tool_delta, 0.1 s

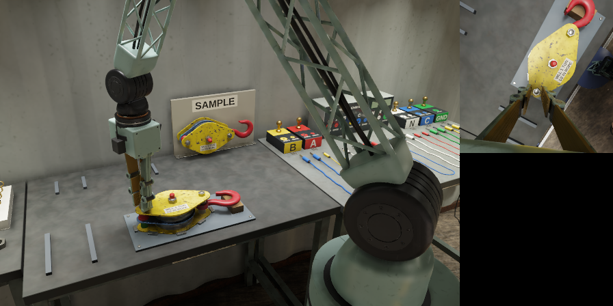R -242 589 896, 0 100 0, 72 0 -69, 29. Camera 694, 0 44 90, 100 -1 0

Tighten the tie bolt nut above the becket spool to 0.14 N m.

R500500500500500457500
